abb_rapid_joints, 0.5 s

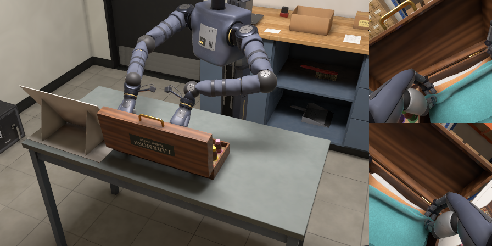R joints 79 -7 -89 39 -111 41 -156, 708 132 888, 5 11 -99, 86 50 10, 2, tips 17 41 123, 23 59 125, 6 57 124, -10 43 56, -22 42 51. L joints 71 58 -84 105 34 -68 92, 604 300 888, 18 -10 -98, -86 -50 -10, 1, tips 17 -42 122, 23 -59 125, 6 -58 124, -10 -43 56, -22 -42 51. Torso joints 672. Base. Camera 1451 1393 1885, -53 -64 -56, -76 65 -1
T_ROB_R: MoveAbsJ [79.0,-7.0,-88.9,39.2,-111.0,41.3,-156.4], vmax, fine, tool0;
T_ROB_R: g_MoveTo 2.4;
T_ROB_R: Set_thumb [16.5,41.0,122.7];
T_ROB_R: Set_index [23.3,59.3,125.2];
T_ROB_R: Set_middle [5.7,57.5,124.5];
T_ROB_R: Set_ring [-9.9,43.4,55.5];
T_ROB_R: Set_little [-21.8,42.1,50.9];
T_ROB_L: MoveAbsJ [70.5,58.0,-84.0,105.3,34.1,-68.1,92.4], vmax, fine, tool0;
T_ROB_L: g_MoveTo 1.4;
T_ROB_L: Set_thumb [16.8,-42.3,121.9];
T_ROB_L: Set_index [23.0,-59.2,125.0];
T_ROB_L: Set_middle [6.4,-58.3,124.2];
T_ROB_L: Set_ring [-10.1,-43.3,56.1];
T_ROB_L: Set_little [-21.9,-41.9,50.8];
Set_torso [671.7];
Set_base [0.0,0.0,0.0];

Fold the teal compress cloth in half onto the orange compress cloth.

T_ROB_R: MoveAbsJ [77.8,-9.9,-88.6,33.4,-110.6,38.9,-158.5], vmax, fine, tool0;
T_ROB_R: g_MoveTo 0.0;
T_ROB_R: Set_thumb [16.8,55.9,116.6];
T_ROB_R: Set_index [21.7,50.1,122.0];
T_ROB_R: Set_middle [5.8,50.9,121.0];
T_ROB_R: Set_ring [-10.0,43.7,55.3];
T_ROB_R: Set_little [-21.5,42.1,50.9];
T_ROB_L: MoveAbsJ [70.2,57.4,-85.2,102.6,32.6,-64.9,92.2], vmax, fine, tool0;
T_ROB_L: g_MoveTo 0.0;
T_ROB_L: Set_thumb [17.4,-53.9,117.2];
T_ROB_L: Set_index [22.0,-50.7,121.9];
T_ROB_L: Set_middle [5.7,-52.0,120.8];
T_ROB_L: Set_ring [-10.3,-43.1,56.2];
T_ROB_L: Set_little [-21.6,-41.9,50.7];
Set_torso [670.8];
